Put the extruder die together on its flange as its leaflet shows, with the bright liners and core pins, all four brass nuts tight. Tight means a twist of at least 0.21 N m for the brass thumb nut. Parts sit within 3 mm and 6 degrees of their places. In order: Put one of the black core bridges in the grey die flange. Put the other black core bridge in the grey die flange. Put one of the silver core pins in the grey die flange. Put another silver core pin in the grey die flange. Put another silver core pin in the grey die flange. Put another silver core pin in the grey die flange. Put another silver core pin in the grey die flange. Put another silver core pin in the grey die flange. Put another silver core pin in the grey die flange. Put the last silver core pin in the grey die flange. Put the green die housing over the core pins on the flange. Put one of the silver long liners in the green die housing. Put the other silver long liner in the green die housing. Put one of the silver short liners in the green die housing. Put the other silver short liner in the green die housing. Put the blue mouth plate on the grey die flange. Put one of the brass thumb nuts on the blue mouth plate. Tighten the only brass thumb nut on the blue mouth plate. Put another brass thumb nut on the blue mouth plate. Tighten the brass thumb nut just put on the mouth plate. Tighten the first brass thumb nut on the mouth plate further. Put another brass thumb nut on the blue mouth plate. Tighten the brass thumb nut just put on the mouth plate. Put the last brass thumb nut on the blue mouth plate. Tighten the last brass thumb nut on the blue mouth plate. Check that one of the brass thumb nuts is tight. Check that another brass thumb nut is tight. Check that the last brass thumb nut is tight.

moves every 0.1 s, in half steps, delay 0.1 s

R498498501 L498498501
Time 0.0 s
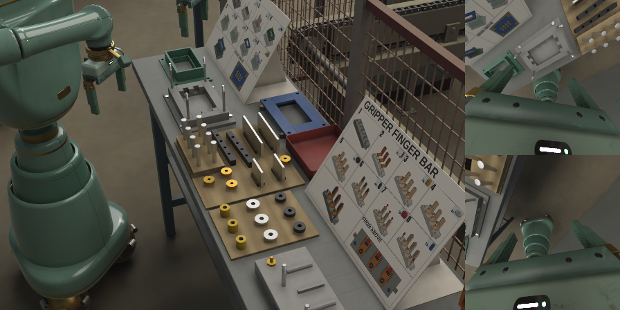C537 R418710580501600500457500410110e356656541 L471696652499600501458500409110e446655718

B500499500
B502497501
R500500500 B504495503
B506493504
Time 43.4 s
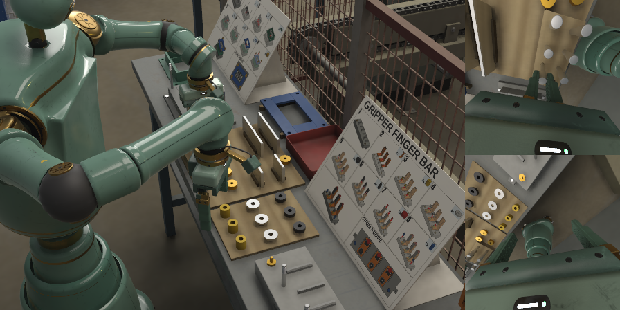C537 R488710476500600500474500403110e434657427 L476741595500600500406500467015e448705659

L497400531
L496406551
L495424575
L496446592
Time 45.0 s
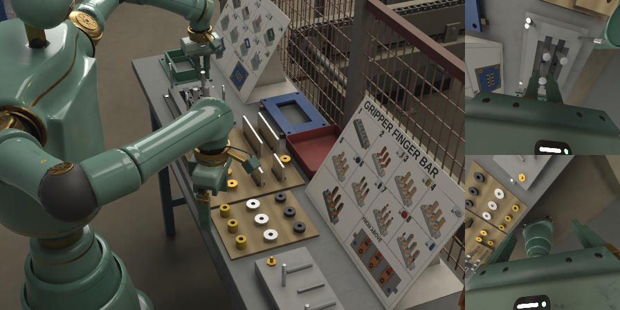C537 R488710476500600500474500403110e434657427 L474737649499600500406499467015e410677684

L499502498
hold
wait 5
L499502498
L499504498
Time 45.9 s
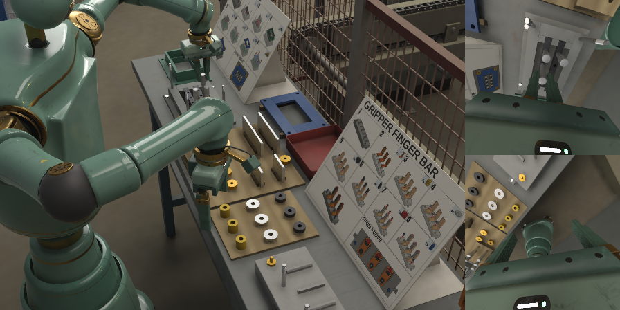C537 R488710476500600500474500403110e434657427 L474738649500600500406500467015e410677684

L497508499
L498510501
L498510501
L500510500
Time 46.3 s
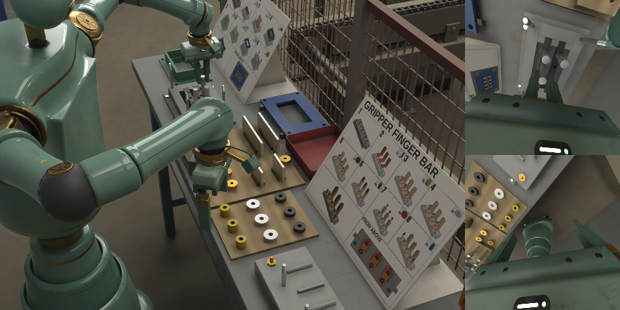C537 R488710476500600500474500403110e434657427 L474740648500600500406500467015e410677684

L499510498
L500510500
L500510500
L500510500
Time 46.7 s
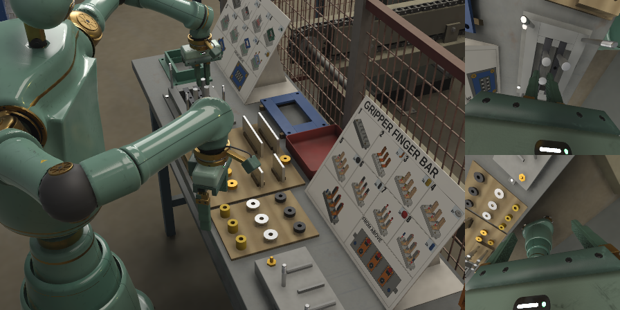C537 R488710476500600500474500403110e434657427 L474742648500600500406500467015e411678683

L497510499
L498506501
hold
hold
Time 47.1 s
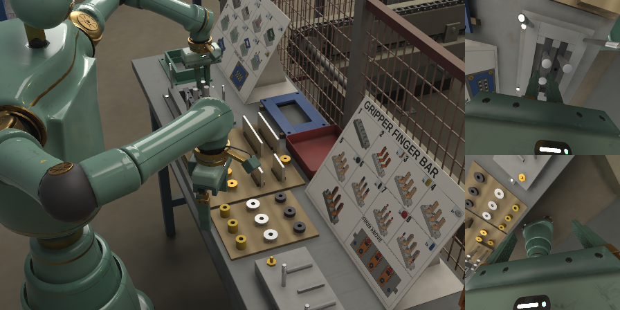C537 R488710476500600500474500403110e434657427 L474744648500600500406500467015e411678683

L500502500500500500514
L500502500500500500506
hold
hold
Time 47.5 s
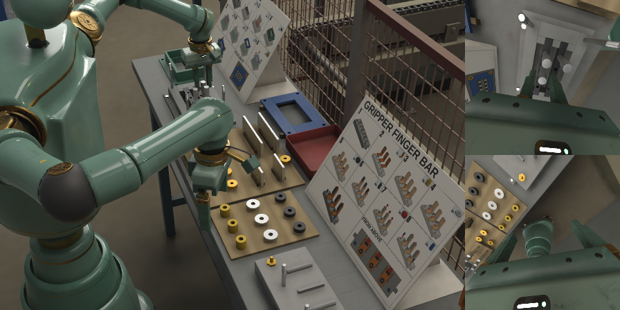C537 R488710476500600500474500403110e434657427 L474744648500600500406500467020e411678683

L497496499
L497482499
L499466498
L505454474
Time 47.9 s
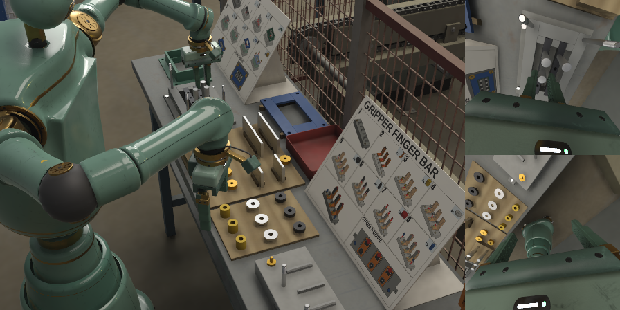C537 R488710476500600500474500403110e434657427 L474742648500600500406500467021e411678684

L511452440500500500509
L512468411
L510486395
L501498388
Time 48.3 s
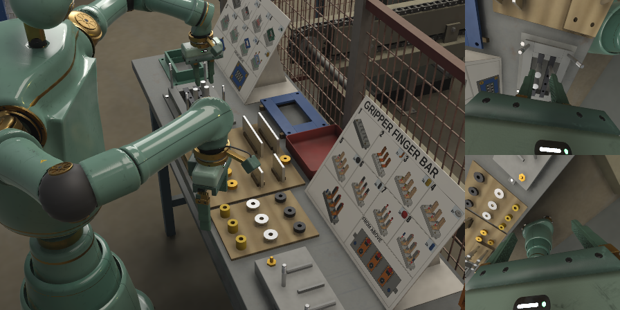C537 R488710476500600500474500403110e434657427 L476734635500600500406500467030e418682682

L492500387
L480500390
L472500391
L463500394
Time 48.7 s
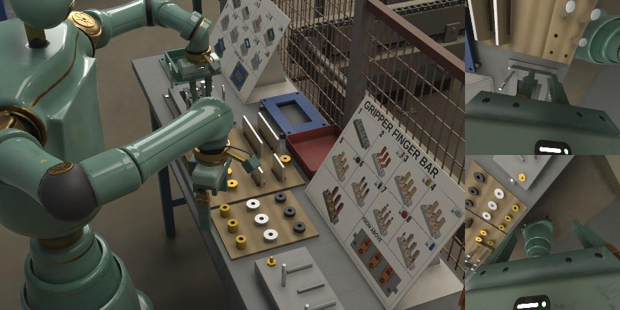C537 R488710476500600500474500403110e434657428 L474734611500600500406500467030e435691674

L456502399
L462512427
L473524455
L486524480
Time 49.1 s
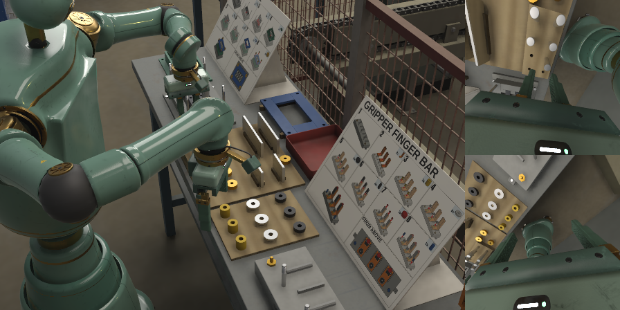C537 R488710476500600500474500403110e434657428 L467736593501600500406501467030e449694663

L495512493
L499504498
hold
hold
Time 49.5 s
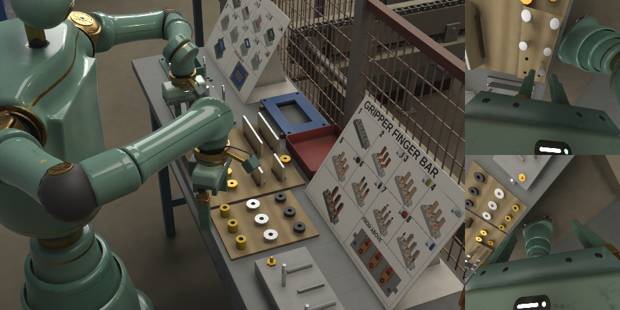C537 R488710476500600500474500403110e434657428 L466739591500600500406500467030e450696661

hold
L500520500
L500538500
L498540501
L500528500
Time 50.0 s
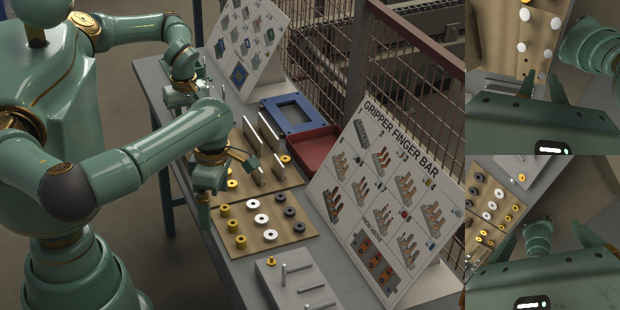C537 R488710476500600500474500403110e434657427 L466743591500600500406500467030e449699661

L500516500
hold
hold
L498498501500500500470
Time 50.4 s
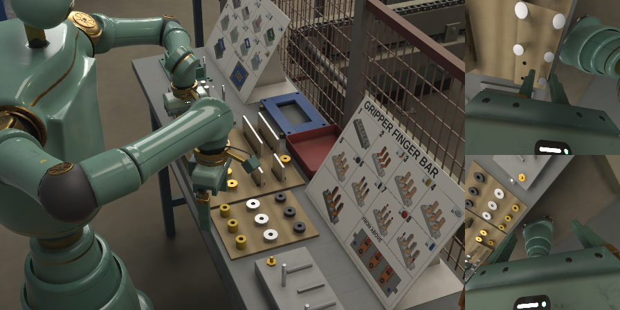C537 R488710476500600500474500403110e434657427 L466747591500600500406500467030e448702661

hold
hold
hold
L500496500
L500480500
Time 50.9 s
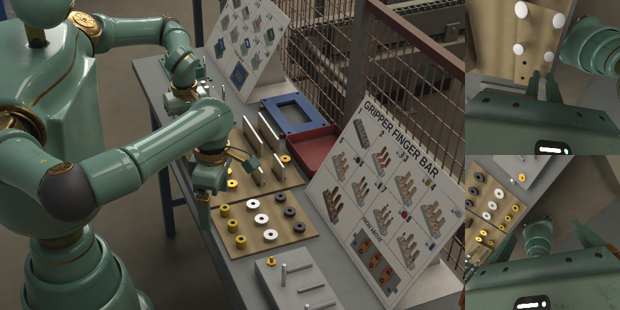C537 R488710476500600500474500403110e434657427 L466747591500600500406500467015e448702661

L498458501
L500430506
L504408516
L511402534503500501500e497436520
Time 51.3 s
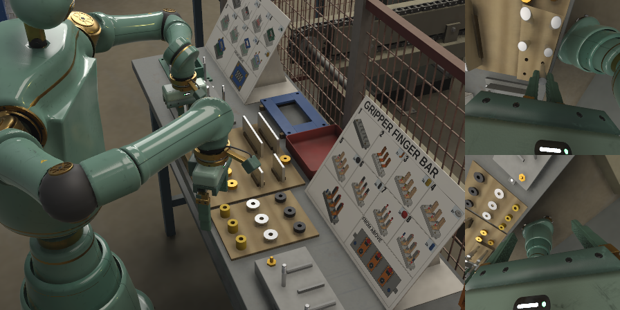C537 R488710476500600500474500403110e434657427 L466738591501600499406500467015e450696661

L519408553
L523428575
L523448592
L516468606500500500500
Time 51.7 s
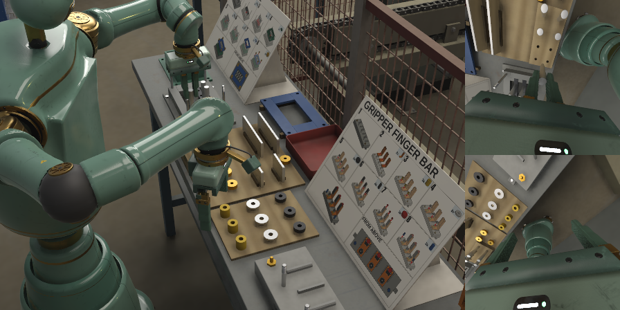C537 R488710476500600500474500403110e434657427 L470720602500600500406500467015e445683668

L507486611
L497498611
L488506612
L477518606
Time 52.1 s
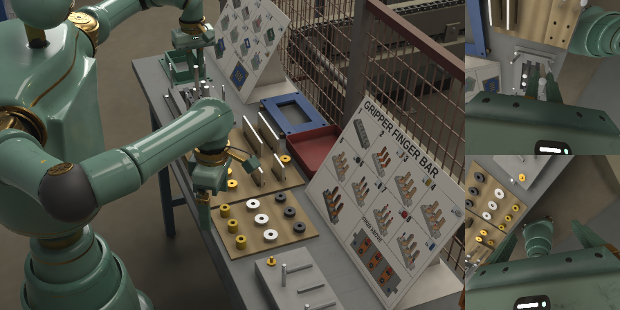C537 R488710476500600500474500403110e434657427 L471716625500600499406500467015e426680679

L472534597
L477562567
L488582535
L496580512
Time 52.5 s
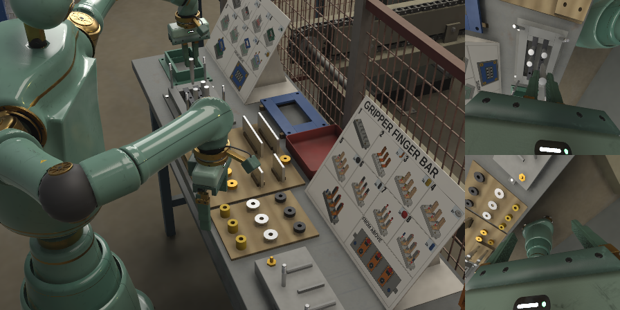C537 R488710476500600500474500403110e434657427 L466724644500600500406500467015e406674684

L499560503
L499532498
L499512496
hold
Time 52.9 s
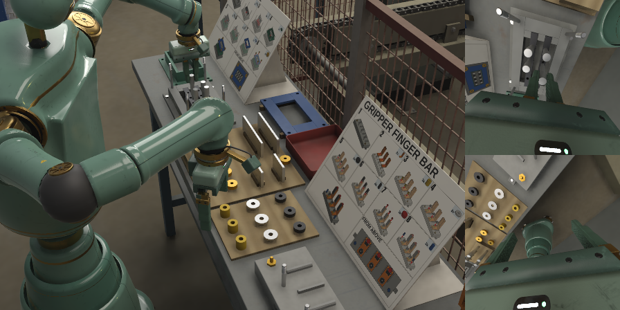C537 R488710476500600500474500403110e434657427 L466737646500600500406500467015e404674684

L499502498
hold
hold
hold
